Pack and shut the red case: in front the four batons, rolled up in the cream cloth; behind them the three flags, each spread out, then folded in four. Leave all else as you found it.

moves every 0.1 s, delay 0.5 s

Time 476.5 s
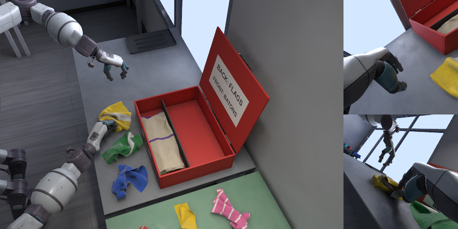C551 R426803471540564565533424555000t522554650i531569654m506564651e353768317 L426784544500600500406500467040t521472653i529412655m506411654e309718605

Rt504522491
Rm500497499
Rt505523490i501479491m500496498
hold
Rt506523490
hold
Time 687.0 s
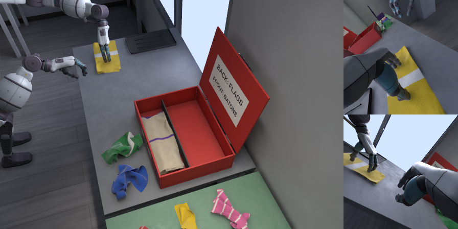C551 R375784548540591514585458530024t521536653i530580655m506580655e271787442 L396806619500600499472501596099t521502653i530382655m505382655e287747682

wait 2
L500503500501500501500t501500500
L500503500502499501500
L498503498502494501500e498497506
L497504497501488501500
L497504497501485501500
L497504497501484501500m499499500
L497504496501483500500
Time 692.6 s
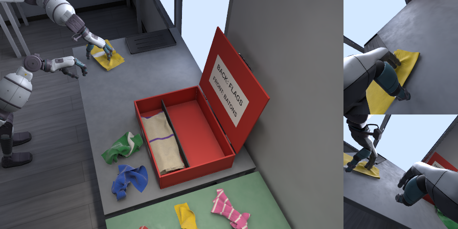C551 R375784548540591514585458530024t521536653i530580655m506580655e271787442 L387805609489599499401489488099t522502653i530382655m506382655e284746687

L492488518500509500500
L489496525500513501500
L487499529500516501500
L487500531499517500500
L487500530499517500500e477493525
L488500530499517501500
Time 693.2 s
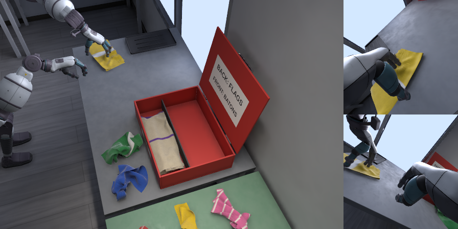C551 R375784548540591514585458530024t521536653i530580655m506580655e271787442 L385798613488599499401488493099t522502653i530382655m505382654e281741693

L489500529500517501500
L489501530500516500500
L489501530499516500500
L490500530499517500500
L491500529500517501500
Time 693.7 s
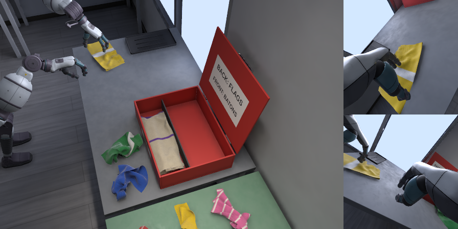C551 R375784548540591514585458530024t521536653i530580655m506580655e271787442 L379798627489599503403488521100t522502653i530382655m505382654e270738706

L490500528500517501500e486494512
L491500528500516501500e488495510
L492501527500515500500e488497509
L495504517499511500500
L499507508500506501500
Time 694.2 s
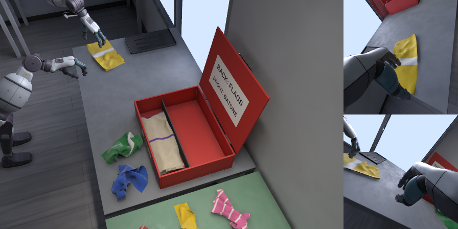C551 R375784548540591514585458530024t521536653i530580655m506580655e271787442 L373798642490599506413489548100t522502653i530382655m505382654e260737714

L501509501500503501500
L502509500500502501500
L500510501500502500500
L500509501500503500500
L500509501500503500500
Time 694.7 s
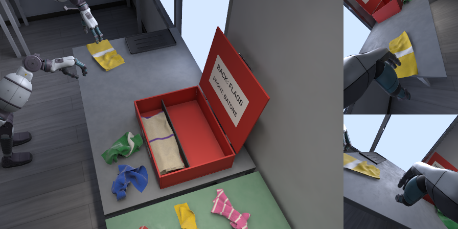C551 R375784548540591514585458530024t521536653i530580655m506580655e271787442 L370799654492599508427489568100t522502653i530382655m505382654e256736717

L501508501500502500500
L501506500
hold
Lm500499501
hold
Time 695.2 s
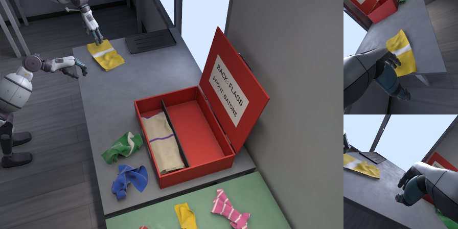C551 R375784548540591514585458530024t521536653i530580655m506580655e271787442 L370803655491599508431488571100t522502653i530382655m505382654e257739716

hold
R498501496500499499500 L500503500m500498501
R497502492501497498500 L499504499
R495503490501496498500 L493504494501496501500
R496503490501496498500 L487504488501492501500m500497500
R495503490501496498500 L483504484501489501500m501497500
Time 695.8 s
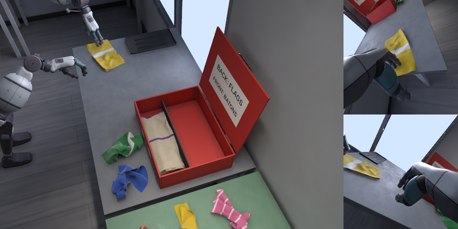C551 R375784548540591514585458530024t521536653i530580655m506580655e271787442 L371805655492599508431489572099t522502653i530382655m506383654e256739716

R496503490501496498500 L483504484500489501500e492497506
R495503490502496498500 L483504483500489502500
R496503490502497498500 L484503483500489502500
R496504490501497498500 L484503482501488502500
R496503490501496498500 L484503482501488501500m501500501
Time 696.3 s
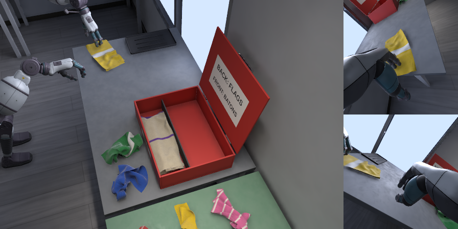C551 R373785544542589517582455534024t521536653i530580655m506580655e264783435 L368805652492599508426489567100t522502653i530382655m505382654e254740717

R495503490501496498500 L485503482501489501500m501501501
R495503490501496498500 L486503481500489502500
R496503490501496498500 L487503480500489502500
R496503490501496498500 L487503480500489502500m500501501
R496503490501496498500 L488504480500489501500m500501500
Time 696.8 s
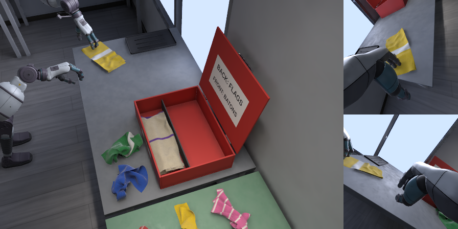C551 R371786539544587522578451538024t521536653i530580655m506580655e257777427 L360805643491599506415489551101t522502653i530382655m506380654e250739719

R496504490501497498500 L488504479500489501500
R496504490501497498500 L489503479500489502500m501501500
R496503490501496498500 L490503478500489502500e511505491
R496503490501496498500 L491503478501489502500
R496503490502497498500 L491503477501489501500
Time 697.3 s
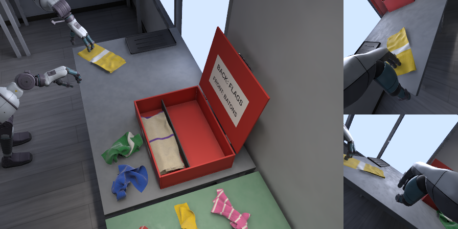C551 R368787535545585527574447543024t521536653i530580655m506580655e250770421 L354805634490599504406489534100t522502653i530382655m506381655e250743718

R497502494501498499500 L492503478500489501500m500500501
R499501498 L493502477500489501500
L494502477500489502500
R501501500500500500500 L495503476500489502500
L495503477500489501500
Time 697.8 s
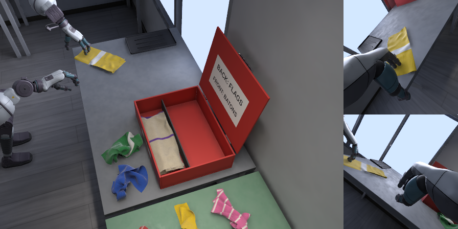C551 R366789530547583531569444546024t521536653i530580655m506580655e245764416 L349805624489599502402489515100t522502653i530382655m506382654e254746714

L495503476500489501500e518509482
L495503477500489502500e518508481
L496503476500489502500e518509480
L497503476500489501500e517510478
L497503477500489501500e517511478
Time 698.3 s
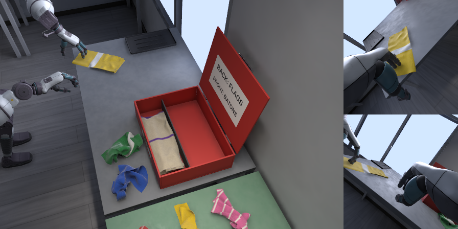C551 R366789529547582532568443547024t521536653i530580655m506580655e244763415 L346805613489599500401489496100t522502653i530382655m506382655e261752707

L497502477500489501500e517510477
L498502477499489502500
L498502477499490502500m501500500
L499503477500490501500
L498503477500490501500
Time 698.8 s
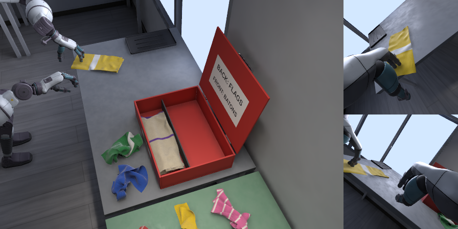C551 R366789529547582532568443547024t521536653i530580655m506580655e244763415 L345805602490599498403489477100t522502653i530382655m506382655e269756697

L499502478500490501500
L499502486
hold
Lm500501500
hold
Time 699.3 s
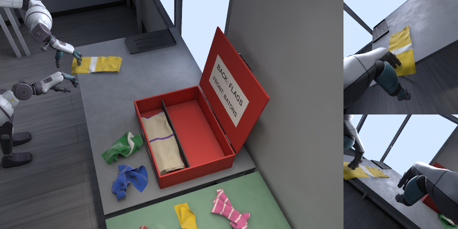C551 R366789529547582532568443547024t521536653i530580655m506580655e244763415 L344805591490599495409489460100t522502653i530382655m506382654e277761685

hold
hold
Lm499500501
hold
R501501501
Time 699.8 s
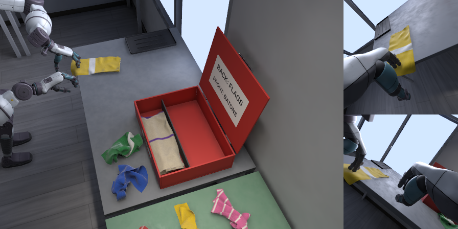C551 R366789529547582532568443547024t521536653i530580655m506580655e244763415 L344805586490599495412489454100t522502653i530382655m506382654e279763681

hold
L500502500499499501500
R500500500
hold
L500503498e502498499
L503503493500498500500
L505503489500497500500m500501500
L506503487500496500500
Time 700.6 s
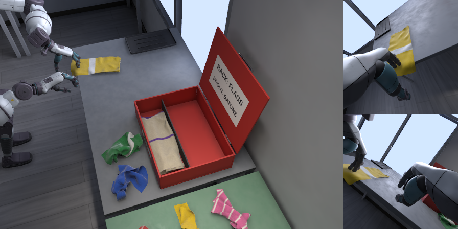C551 R366789529547582532568443547024t521536653i530580655m506580655e244763415 L344805586490599495412488453100t522502653i530382655m506382655e279763681

L506502488500496500500
L505502488499497500500
L505502488499497500500m501499501
L506502488500497500500
L505502490500497500500
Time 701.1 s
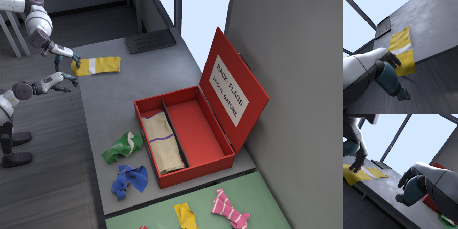C551 R366789529547582532568443547024t521536653i530580655m506580655e244763415 L345805583491599495413489451099t522502653i530382655m505382654e282763677

Lm501499500
L501502498
hold
hold
hold
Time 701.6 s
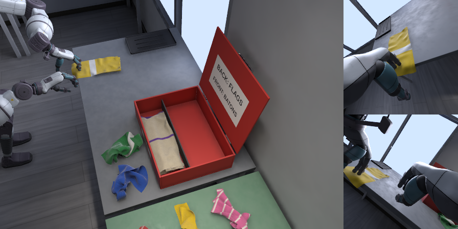C551 R366789529547582532568443547024t521536653i530580655m506580655e244763415 L348805577492600495416490446099t522502653i530382655m506382655e285764670

R495503503501500498500t500498500i500502500m500502500 L498497501501503496500t500498500i500503500m500503500e500495507
R490505507503499497500t500495500i500506500m500506500 L496491502502505491500t500495500i500506500m500506500
R486507510503499496500t500493500i500507500m500507500 L493487504503506488500t500492500i500509500m500509500
R486506511503498496500t500495500 L491487505503506488500t500490500i500510500m500511500
R487509511503499496500m500502500 L490491507503506488500t500490500i500511500m500511500
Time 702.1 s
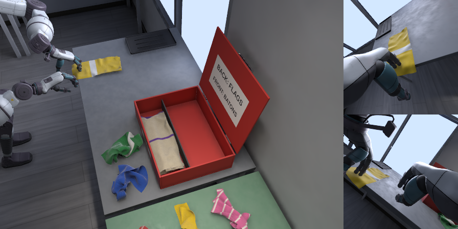C551 R366789529547582532568443547024t521536653i530580655m506580655e244763415 L348805577492600495417491445100t522502653i530382655m506382654e285764669

R489509510503499496500 L490492508503506488500t500490500i500511500m500511500
R489510510503499496500 L490494509503506488500t499491500i500511500m500511500e492492519
R489509510503498497500 L489495509503506488500t499491500i500511500m500511500e491491519
R489510511503498497500 L488497510503506488500t500491500i500511500m500511500e490493519
R490510511503498496500 L488499510503506487500t500491500i500505500m500505500e488496519
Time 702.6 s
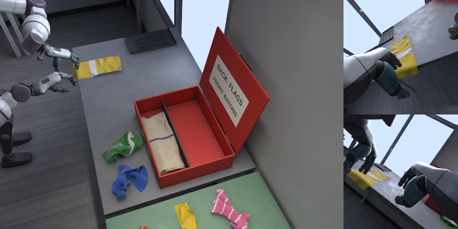C551 R361791533551578537563437546038t521529653i530587655m506587655e236772420 L346801578508600499412507452079t522492654i530393655m506393654e284761676

R491511511503499496500 L488501511504506487500t500501500i500501500m499500500
R491510511503499496500 L489501511504506488500t500498499i500503499m500502499
R491511511503499497500 L488502511503506488500t500499500i500502500m500502500
R491511511503499497500 L489504511503506488500t500495500
R492511512503498496500 L489506511503506488500t500499500i500499500m500499500e486497517
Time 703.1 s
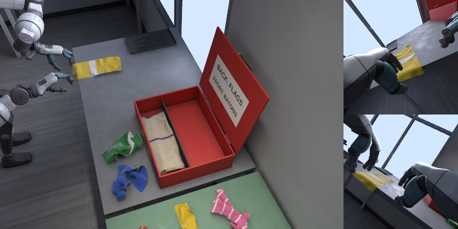C551 R355796538555573542558431544038t521529653i530587655m506587655e228780426 L342798583529596503412528463047t521478654i530411655m506411655e279758685

R493511512503498496500 L491507511504506488500t500495499i500503499m500502499
R494511512503499496500 L492509511504506488500t500499500i500499500m499500500
R494511512503499497500 L493511510503506488500t500496499i500501500m500501500
R495511513503499497500 L495513510503506487500t500494499i500503500m500502500e486501513
R496511513503498496500 L497514508503507487500t501491498i500506499
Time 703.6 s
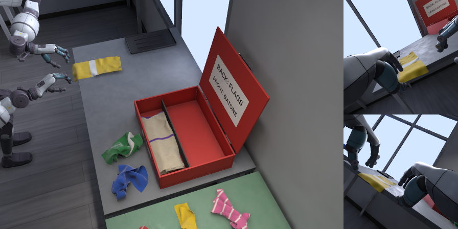C551 R351801544558567546553425541038t521529653i530587655m506587655e221788433 L337798588550587504417549474041t521474653i530413655m506412654e272757694

R498512513504498496500 L500515506503507488500t500502501i500499501m500499501
R499512513503498496500 L502516505503506488500
R500511514503499496500 L503516503503506488500e495504502
R501511514503499496500 L503516502503506488500e497504500
R503510514503499497500 L505514501504506487500e499504498
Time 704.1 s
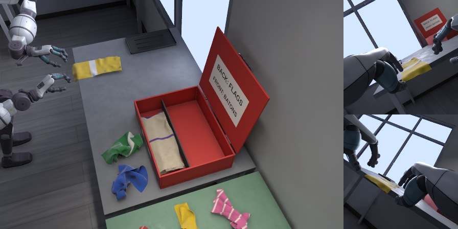C551 R348806551561560551547420538038t521529653i530587655m506587655e216794440 L334802593568573503427567486033t522468652i530415654m506414654e265757701

R506509513503498497500 L507514500503506488500e500505497
R509506513 L512509499502504492500e504502496
R513503512 L516504499e506499496
R514500512 L519500499e507496496
R514500512 L519500500e507496497
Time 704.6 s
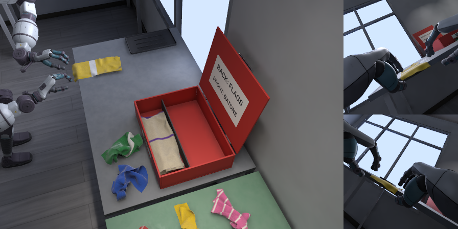C551 R348812558564553556540415535038t521529653i530587655m506587655e216800447 L336809595582558499442582497037t521471653i530413655m506413655e262759702

R514499512 L519500500e507496497
R513500512 L517500499e506497497
R509500508 L511499499
hold
hold
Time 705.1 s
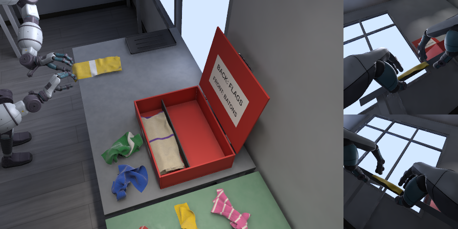C551 R354814564564550558538414533038t521529653i530587655m506587655e223804452 L343812595587549496451587502038t521471653i530413655m506413655e265759699

hold
hold
R502500501 L502500500
R504501502 L504500500t500499500m500501500
R506502503 L505500500
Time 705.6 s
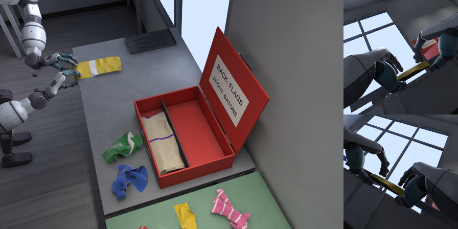C551 R358814568564550558538414533038t521529653i530587655m506587655e227806455 L349812595587550496450587502038t521471653i530413655m506413655e267758698

R505502503i500499500m500499500 L504500501i500501500m500502500
R502500501 L502498501t500499500
R498497499t500501500i500498500 L500495501t500498500i500502500
R496495498i500499500m500499500 L499494500
R496495498t500502500i500498500m500498500 L499494499i500502500m500502500
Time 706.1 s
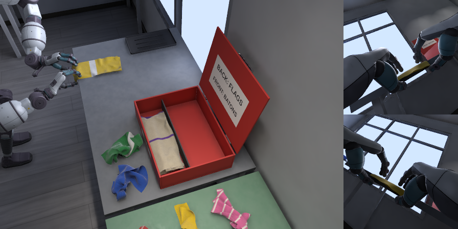C551 R359814569564550558538414533038t521529653i530587655m506587655e229807455 L349812595587550496450587502037t521471653i530413655m506413655e267758698

R497495498t500502500i500498500m500499500 L499495499t500499500
R497495499t501506499i500495499m500498499 L499495499t500499500i500502500m500502500e502496501
R497494499t500502500i500499500m500498500 L498496500t500498500e503495501
R497494499t500502500i500498500 L498496500i500502500m500502500e502496501
R498495498t500499500i500500501 L498497500t500498499i500503499m500502499e500499501
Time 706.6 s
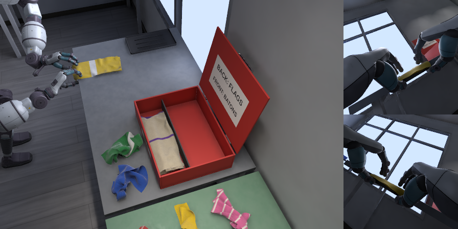C551 R359813569564550558538414533036t521530653i530586655m506586655e228806455 L350810595587550496450587502033t522469653i530415655m506415655e267758699

R499495499t500502500i500498500m500497500 Lt500494499i500505499m500503499
R499495499m500499500 L498498499t499498500i500501500m500502500
R499495499t500500501m500499500 L498498499t500499500i500501500m500501500
Rt500499500i500499500 Lt500502500i500499500
Rt500503499i500496499m500498499 Lt500501500
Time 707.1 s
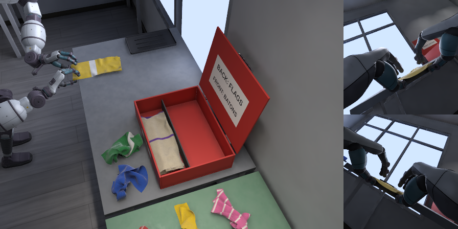C551 R357810568564550558538414533029t522533653i530582655m506583654e227806454 L349808595587550496450587502029t522467653i530418655m506418655e267756699

Rt500502500i500499500m500499500
Rt500503500i500499500
Rt500505499i500498499m500499500 Lt500499500
Rt499500500i500499500m500499500 Lt500500501
Rt500499500m499500500 Lt500501500i500499500
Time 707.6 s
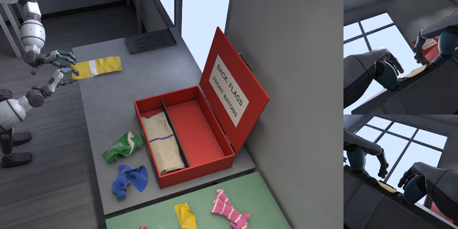C551 R357808568564550558538414533027t522534653i530580655m506582654e227805453 L348807594587550496450587502024t522465653i530421654m506420654e267756699

R499501500t500502500i500499500m500499500 L499501500t500497500i500502500m500501500
R499502499t500501500i500499500m500498500 Lt500499500i500500501m500500501
R499502499t500499500i501500500m501500500 L498502501t500496500i500503500m500504500
R499502499t500502500i500498500m500499500 Lt500496500i500505500m500505500
Rt500501500i500499500m500498500 L499502500t500495500i500506500m500506500
R499502500t500503500i500496500m500495500 L499501500t500496500i500505500m500504500
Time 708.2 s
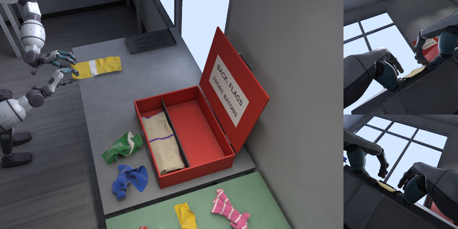C551 R357808568564550558538414533021t522537653i530578654m505580654e227805453 L348807594587550496450587502025t521465653i530420654m506420654e267756699

R499502499t500503500 L499502500t500499500i500501500m500501500
R498502499i500496500m500495500 L499502500t500496499i500504499m500502499
Rt500503500i500496500m500495500 L499502500t500498500i500503500m500503500
R499501500t499503500i500496500m500495500 L498502500t500496500i500505500m500505500
R499502499i500496500m500495500 Li500504500m500504500
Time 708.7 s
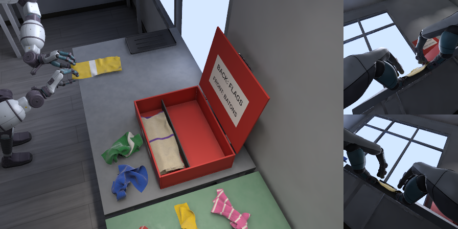C551 R356809567564550558538414533017t522540653i530576654m506578654e226805453 L348808594587550496450587502013t522459653i530426655m506426655e267757699

Rt500503500i500496500m500495500 L499501500t499496500i500505500m500505500
Rt500503500i500496500m500495500 Lt499496500i500505500m500505500
Rt500503500i500495500m500495500 Lt500496500i500506500m500505500
Rt500503500i500495500m500495500 Lt500494500i500506499m500506500
Rt500505500i500494499 Lt500497499i500504499m500502499
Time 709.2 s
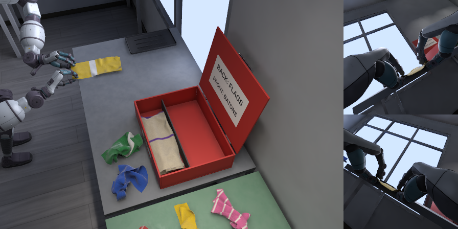C551 R356810567564550558538414533005t521544653i530570654m506570654e225805453 L347809594587550496450587502004t522455653i530431655m506430655e266758699

Lt501491497i500507497m500504498
Rt501505499 Lt501486496i499510496m501505497
Rt501509497i499493498m500496498 Lt501485496i499511497m501506498
Rt501512496i499490497m500495498
Rt501513496 Lm500505498
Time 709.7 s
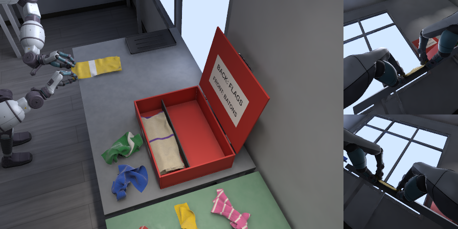C551 R356810567564550558538414533000t521545654i530565655m506563655e225805453 L347809594587550496450587502000t521454655i530435656m506435656e266758699

Rm501495498
hold
hold
R502495501497500504500 L502495501500501505500
R504490502494499507500 L504490501499502510500e502481509
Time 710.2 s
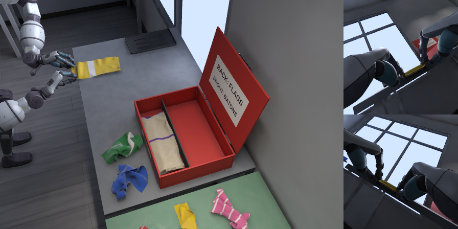C551 R355810567564550558538414533000t521545654i530564655m506562655e225805453 L347809594587550496450587502000t521455655i530436655m506437655e266758699

R505484502493498509500t501512497m500496498 L505485502499502512500e503474512
R506484502493498510500t501513496 L505484502499502513500e503474511
R508481503493498511500 L507481503499502513500e503472512
R510479504493498511500t501514496 L510479504499501513500e504470511
R513478505493498510500 L513479505499501512500e505467510
R517478506493498510500 L517478506499502512500
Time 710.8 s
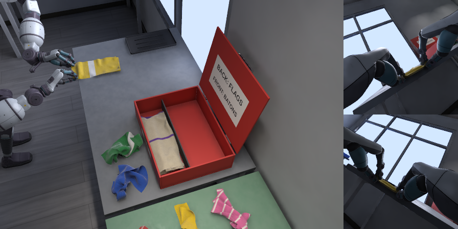C551 R357807567560559555544419539000t521545654i530564655m506562655e231802448 L348806595581558494442581502000t521455655i530436655m506438655e267752702

R522479508493498510500 L522478508499502512500
R527479510493498510500 L526479510499502513500e506461506
R530480511493499510500 L530480511499501513500e508459504
R533480511493499511500 L533480512499501513500e508459502
R534481512493499511500 L533482512499501513500e508461500
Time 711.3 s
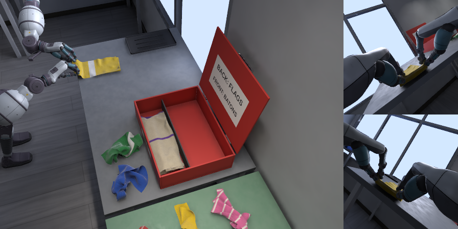C551 R362798569546574549556433549000t521545654i530564655m506562655e254791439 L353797596567574491426567503000t521455655i530436655m506438654e269737707

R535484512493498510500 L533484512499501512500e509461497
R535489513494499510500 L534489512499501512500e511464493
R535493513494499510500 L535493512499501512500e511466492
R535500513494499511500 L535500513498501513500e513471488
R535505513493499510500 L534505513498501513500e514474486
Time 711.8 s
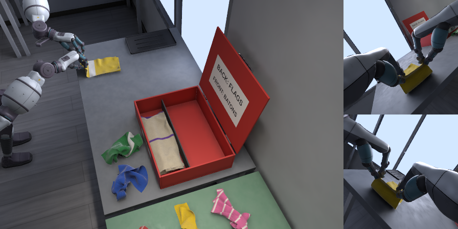C551 R376789574531587539565451557000t521545654i530564655m506562655e284778441 L367788601549586489413550504000t522455655i530436655m506438654e272718709

R533510513493499510500 L533510512499501512500e516477483
R531514512493499510500 L531515512499501512500e520479477
R530515510494500510500 L530517511499500512500
R528517509494500510500 L527518510499500513500
R524518509493500510500 L523519509499500513500
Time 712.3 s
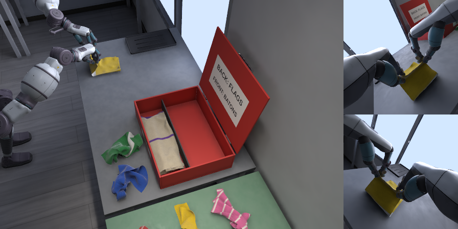C551 R393787580514595530571470563000t521545654i530564655m506562655e305772455 L383786607529594485405530504000t521455655i530436655m506438654e278702704

R521516508493500510500 L521517508499500512500e519492474
R517513507493500510500 L518515507499500512500e515504480
R515512505493500510500 L514514506499500512500e512510484
R513508505493500509500 L512509505499500512500
R510508504494501509500 L508509503499500512500
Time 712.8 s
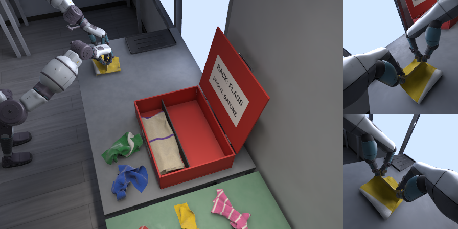C551 R406795585495598519574491566000t521545654i530564655m506562655e318769471 L396794612508598482401509505000t521455655i530436655m506438654e289692691

R505505502496501506500 L505506502499500508500
hold
R500500499
hold
hold
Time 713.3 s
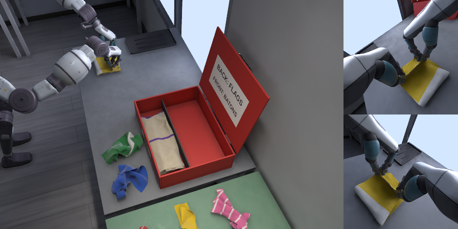C551 R412801587478597508574512566000t521545654i530564655m506562655e327765485 L403799614488597480401489505000t521455655i530436655m506438654e295697683

hold
R502503499498499501500 L503503500501500501500
R504504499497499502500 L506504500501500503500
R505505499497500502500 L507505499501500504500
R506505499497500502500 L507506500502500504500
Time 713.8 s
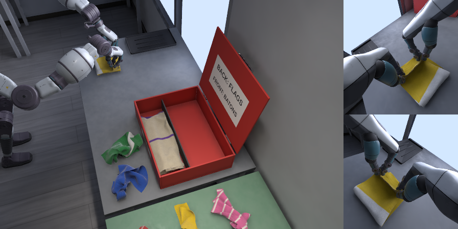C551 R413801587476597507574514565000t521545654i530564655m506562655e328765487 L403800614485597480401486505000t521455655i530436655m506438654e296698682

R505506499496500502500 L507506499502500504500
R505505499496499502500 L507505499502501503500
R505505499496499501500 L507505500501501503500
R505504499497500501500t501513496 L506505500501500503500
R503503500498500500500t501509497i499495498m500500498 L505503500502500501500t501490496i500505498m500499499
